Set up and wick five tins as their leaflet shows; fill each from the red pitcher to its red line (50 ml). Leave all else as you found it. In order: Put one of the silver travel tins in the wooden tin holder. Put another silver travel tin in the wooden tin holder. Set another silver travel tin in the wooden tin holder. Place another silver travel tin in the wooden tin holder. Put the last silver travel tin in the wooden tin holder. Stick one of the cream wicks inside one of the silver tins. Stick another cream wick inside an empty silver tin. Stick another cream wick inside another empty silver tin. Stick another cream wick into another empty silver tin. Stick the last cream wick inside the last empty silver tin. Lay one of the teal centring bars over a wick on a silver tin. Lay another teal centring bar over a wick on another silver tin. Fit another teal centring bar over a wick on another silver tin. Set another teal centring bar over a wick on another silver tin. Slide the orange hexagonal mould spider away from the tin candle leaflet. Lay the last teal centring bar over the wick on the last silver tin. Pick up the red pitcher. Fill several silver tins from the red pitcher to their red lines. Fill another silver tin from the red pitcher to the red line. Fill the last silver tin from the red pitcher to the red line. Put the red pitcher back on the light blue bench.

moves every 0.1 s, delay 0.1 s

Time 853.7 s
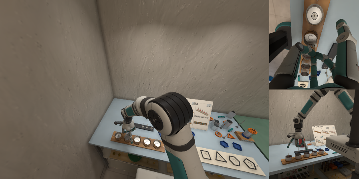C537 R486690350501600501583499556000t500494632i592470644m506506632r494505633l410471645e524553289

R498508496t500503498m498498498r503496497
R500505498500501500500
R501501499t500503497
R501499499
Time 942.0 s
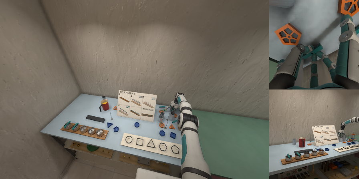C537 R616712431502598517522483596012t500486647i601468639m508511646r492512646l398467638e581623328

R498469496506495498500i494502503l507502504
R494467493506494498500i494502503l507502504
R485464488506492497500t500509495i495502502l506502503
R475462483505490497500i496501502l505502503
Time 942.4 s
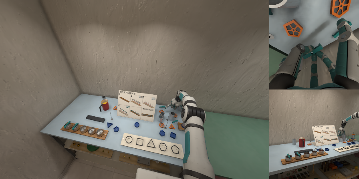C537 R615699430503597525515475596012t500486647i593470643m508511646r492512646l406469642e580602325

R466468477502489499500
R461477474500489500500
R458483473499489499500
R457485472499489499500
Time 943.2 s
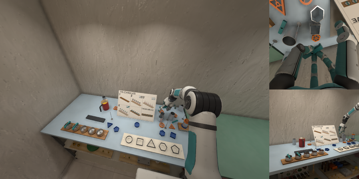C537 R584680412498596528485472595012t500486646i589471645m508511646r492512646l411471645e565565308

R454490476497489500500
R453491477497489500500m498494497r502493497
R453492479498489501500
R452493480498489501500
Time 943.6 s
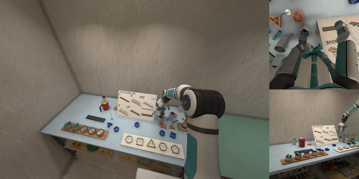C537 R561676400494597523467476591012t500486646i589471645m508511646r492512646l411471645e556557302

R452494481498489500500
R451495483498489500500
R450495484499489501500
R450497484499489501500
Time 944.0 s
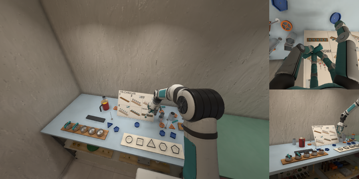C537 R542674393491598520454478586012t500486646i589471645m508511646r492512646l411471645e549553297

R450497486500489500500
R450498487500489500500
R450499487500489501500
R450500488500489501500
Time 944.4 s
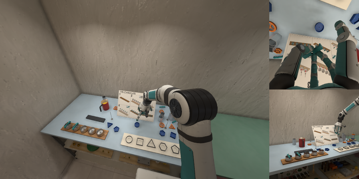C537 R516672387488598517439479576012t500486646i589471645m508511646r492512646l411471645e541552294

R449500489500489501500
R449500489500489501500
R449500489501489501500
R449500489501489501500m499494497
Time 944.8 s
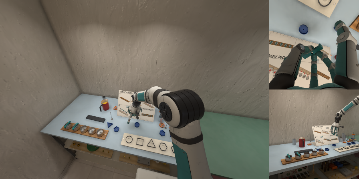C537 R493673382484598514427479565012t500486646i589471645m508511646r492512646l411471645e533554294

R449500489501489501500
R449500489501489501500
R450500489501489501500
R450500489501490501500
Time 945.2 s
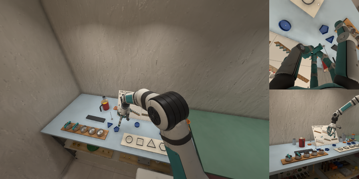C537 R470674378482597513417478552013t500486646i589471645m508511646r492512646l411471645e524557295

R449500489502490501500
R449501489502489501500
R449500489502489501500
R449500489502489502500
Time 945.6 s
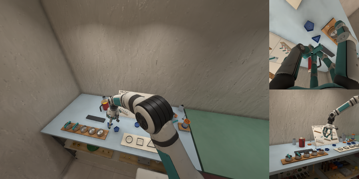C537 R448674374479597512410476537013t500486646i589471645m508511646r492512646l411471645e514562295

R450500489502489502500
R450500489502490502500
R449500489501493502500
R449502489
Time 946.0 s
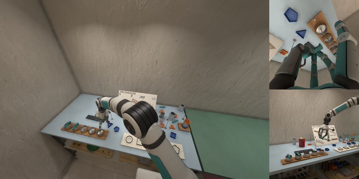C537 R425675369476596511406474521013t500486646i589471645m508511646r492512646l411471645e504570296

R451507489500499501500
R455514489499500500500
R465524490496500497500t500510494m499494498r503494497
R477530493495500495500
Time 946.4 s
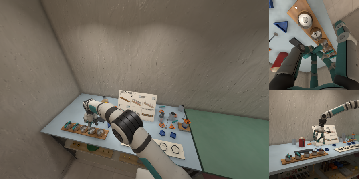C537 R403679365475596509405474519013t500486646i589471645m508511646r492512646l411471645e492584296

R489530495495500495500
R498524497496500497500
R501516498498500499500
R501508498
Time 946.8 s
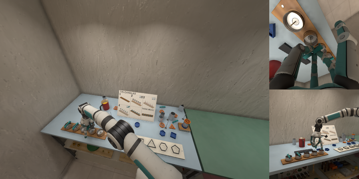C537 R397692363483598501404483521013t500487646i589471645m509512647r492512647l411471645e485604299

R501502498
hold
hold
hold
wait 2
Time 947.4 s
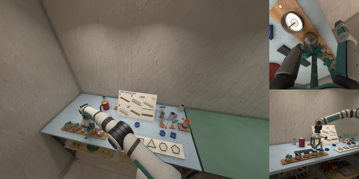C537 R396694363483598501404483521013t500487646i589471645m509512647r492512647l411471645e484606300

hold
R502499498
R503499499
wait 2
Rt500509495m497493496r502492496
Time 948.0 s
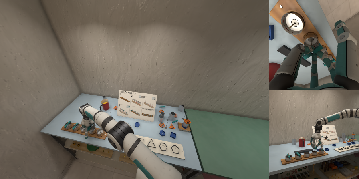C537 R397694363483598501404483521013t500487646i589471645m509512647r492512647l411471645e485605300

R502500497500502500500
R504502496500504500500
R503503497
R501503499
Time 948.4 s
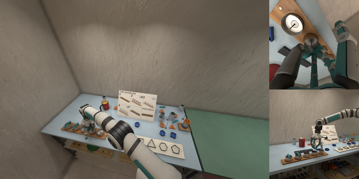C537 R397695362483598501404483523012t500486646i589471645m508511646r492512646l411471645e485604299

R501506499
R501507499
R501508498m498494497r503493497
R501509498
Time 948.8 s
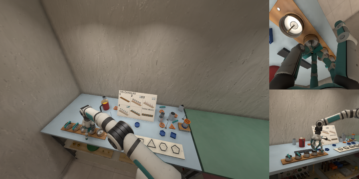C537 R397698362483598502404483524012t500486646i589471645m508511646r492512646l411471645e484606300

R501508498
R501506499
R501504499
R502503499
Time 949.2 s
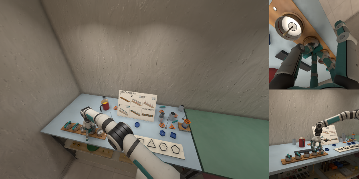C537 R397702362483598501404483524012t500486646i589471645m508511646r492512647l411471645e484608300

R502501499
R501501498
R501500498
hold
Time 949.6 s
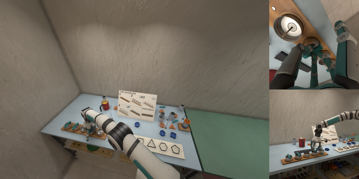C537 R397703363483598501404483524012t500486646i589471645m508511646r492512647l411471645e484609300

hold
Rt500505498m499497499r501496498
Rt500501500m500499500r500499500
Rt500499500m500501500r500501500
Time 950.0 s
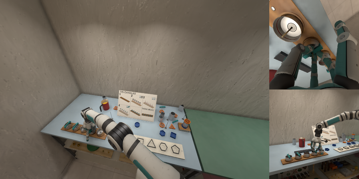C537 R397703362483598502404483524013t500486646i589471645m508511646r492512647l411471645e484609300

Rm500501500r499501500
Rt500500499m501501500
Rt500499499r499501499
Rt500497499m502502499r498503499
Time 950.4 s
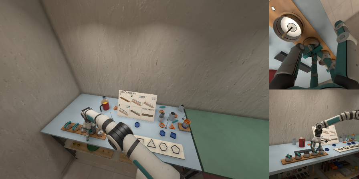C537 R397703362483598502404483524016t500484647i589471645m509513647r491513647l411471645e484609300

Rr498502500
Ri507498497r498502500l493498497
hold
Rt500500501i505498497l495498497
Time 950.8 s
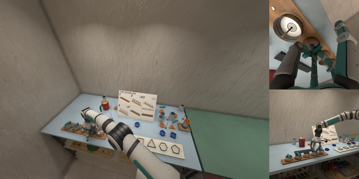C537 R397703362483598502404483524020t500482646i589471645m510514646r490515646l410471645e484609300

hold
hold
hold
Ri496502502
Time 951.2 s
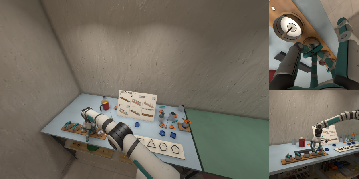C537 R397703362483598502404483524021t500482646i595469642m511515646r489516646l404469642e484609300

hold
Ri495502503
Ri494502503
Ri494502503
Ri494502503
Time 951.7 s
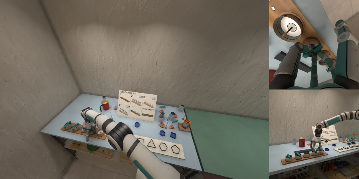C537 R397703362483598502404483524021t500482646i591471644m511515646r489516646l404469642e484609300

Ri494502502
Ri494502502
Ri494502502
Ri494502502
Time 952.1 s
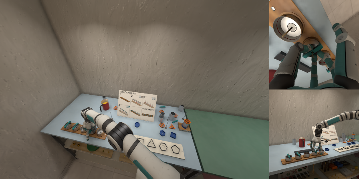C537 R397703362483598502404483524021t500482646i582473648m511515646r489516646l404469642e484609300

Ri494502502
Ri494502502
R501497499i486504503
R501488499501500501500
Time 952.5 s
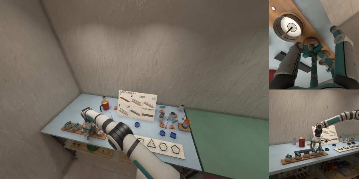C537 R397703362483598502404483524021t500482646i576476650m511515646r489516646l404469642e484609300

R503478499i489503501
R511472498502500503500i493502500
R519472498504500504500i494502500
R529473498505501505500i494502500
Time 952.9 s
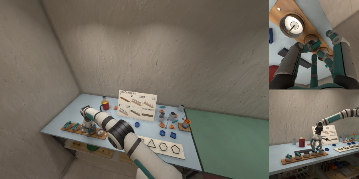C537 R399696362480598503405480524022t500482647i562480652m511515646r489516646l404469642e486600299

R541480498504503504500i495502499
R551487499502505502500i496502499
R555492499500507500500i496501499
R555495499498509499500i495501499
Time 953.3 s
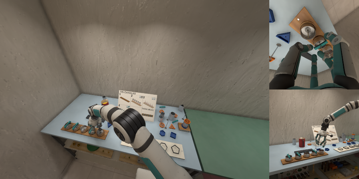C537 R415687363475596510407473526022t500482647i555482651m511515646r489516646l404469642e497577296

R554496499498509498500i495501499
R554496499499508498500i496502499
R554495499499508498500i496502498
R554495499498509498500i496501498
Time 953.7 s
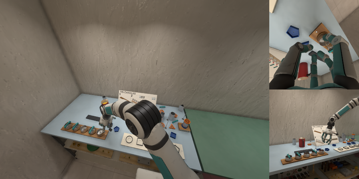C537 R436686363477597511411475537022t500482647i551483650m511515646r489516646l404469642e508565294

R554495499498509498500i496501498
R554495499499509499500i496501498
R554496499499509499500i497501498
R554496499499508499500
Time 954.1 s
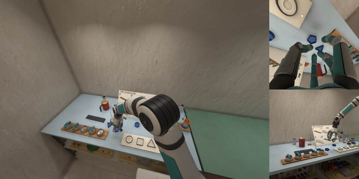C537 R463684363481597512417477551022t500482647i545485648m511515646r489516646l404469642e519556291

R554495500499508499500
R554495500499509499500
R554496499499509498500
R554496500500508499500
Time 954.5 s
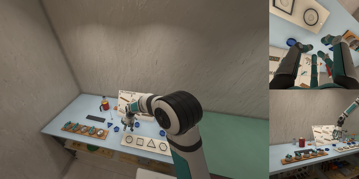C537 R486683363483598513424478562022t500482647i543486646m511515646r489516646l404469642e530551288

R554495502500508499500
R554495505500509499500
R553496508501509499500
R553496510501509500500
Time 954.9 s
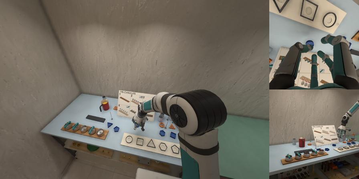C537 R510681364485598515433479571022t500482647i543486646m511515646r489516646l404469642e539547286

R553496512501509500500
R552496515501509499500
R550496519501508499500
R548496522502508499500
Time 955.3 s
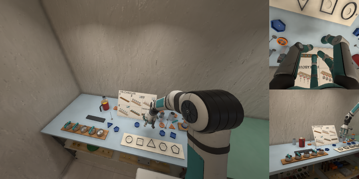C537 R530680369487598518442478578022t500482647i543486646m511515646r489516646l404469642e547547286

R547496525502509499500
R545497527502509500500
R543497531503509500500
R541497534504509499500
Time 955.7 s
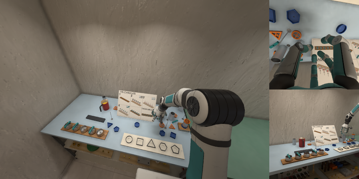C537 R553678381490597521454477585022t500482647i543486646m511515646r489516646l404469642e554550292

R539497535504509499500
R537497537504509499500
R536498538504508499500
R535498539504508499500
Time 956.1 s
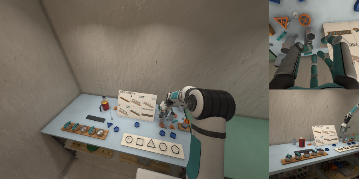C537 R571678397494596527465472590022t500482647i543486646m511515646r489516646l404469642e560556300

R535498539504509499500
R534500540504509499500
R531506541503509500500
R524516541502509500500
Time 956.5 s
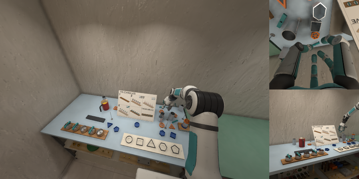C537 R586677415499595532477468592022t500482647i543486646m511515646r489516646l404469642e566566309

R516526539501509500500
R508533534499508501500
R500536528496507501500
R495535522495507501500
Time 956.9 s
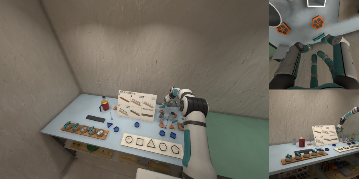C537 R594686431502595533488468594022t500482647i543486646m511515646r489516646l404469642e570586322

R493529516495505501500
R495521511497503501500
R497512506
R499506502
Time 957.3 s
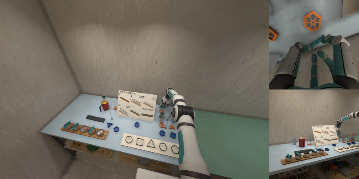C537 R592702440503597524497476597022t500482647i543486646m511515646r489516646l404469642e569609330

hold
hold
R500499498500500500500
hold
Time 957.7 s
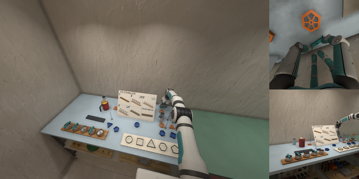C537 R591703441503597524498476597022t500482647i543486646m511515646r489516646l404469642e569612330

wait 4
R500499499
hold
hold
hold
Rt500496500m501502501r499500500
hold
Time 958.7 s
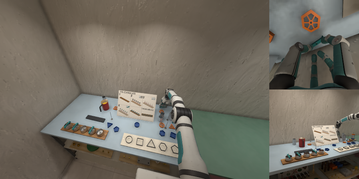C537 R591704441503597524498476597022t500482647i543486646m511515646r489516646l404469642e569612330

hold
hold
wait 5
R498501500
R495504502
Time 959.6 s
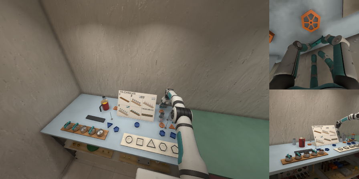C537 R591704441503597524498476597026t500478647i543486646m512517647r488516646l404469642e569612330

R491508504
R489510505
R490513504
R493514502
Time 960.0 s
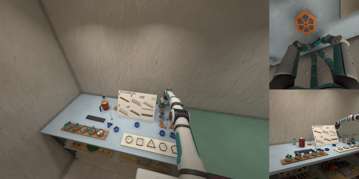C537 R587707444503597524498476597026t500478647i543486646m512517647r488516646l404469642e567618332

R497513500
R499511499
R500508498
R501504498
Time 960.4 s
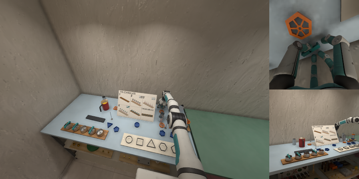C537 R585713445503597524498476597026t500478647i543486646m512517647r488516646l404469642e566627332

R501501498
Rt500499500i500501501
Rt500498501i499501501
Ri498501501
Rt500504500m499498500r502498500
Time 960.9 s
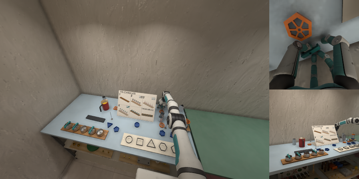C537 R585714445503597524498476597026t500478647i543486647m512517647r488516646l404469642e566628332

hold
Rt500504500
Rt500504500m499498500r501498500
Rt500504500m499498500
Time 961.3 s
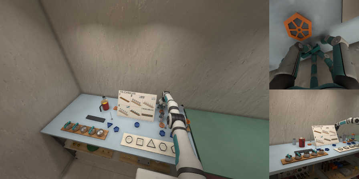C537 R585714445502597524498476597020t500482647i542487647m511515647r490514646l404469642e566628332

Rt500504500
Rt500504500
Rt500504500
Rt500504499m499499499r501499500
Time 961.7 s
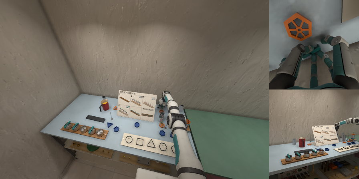C537 R585714445502597524498476597016t500486647i542487647m510514647r490513647l404469642e566628332

Rt500504500m499498499
Rt500504499m498497498r502498499
Rt500504499m498496498r502497499
Rt500506498m498495498r502496498
R501500498t500507497m499494498r501495498
R501498498
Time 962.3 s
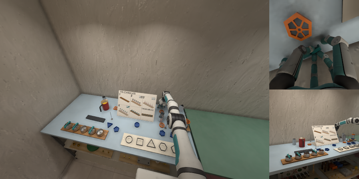C537 R585714445503597524498476597015t500488648i541487647m510514647r491514647l404469642e566628332

R500494497t500502498m500498499r500499499
R500488496r499498499
R500483496t500501498
R500484496t500501499
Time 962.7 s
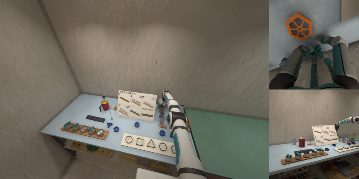C537 R585713444503597524498476597015t500488648i541487647m510514647r491514647l404469642e566623332

R500488497r501500500
R500493497r501501500
Rt500500501m500501500
hold
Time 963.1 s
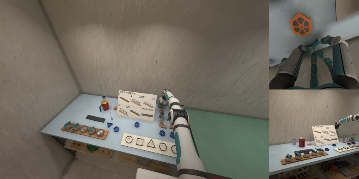C537 R585707444503597524498476597012t500490646i541487647m510513646r490513646l404469642e566617332

hold
hold
Rt500497500m501502500r498502500
hold
Rt500497500m501502500
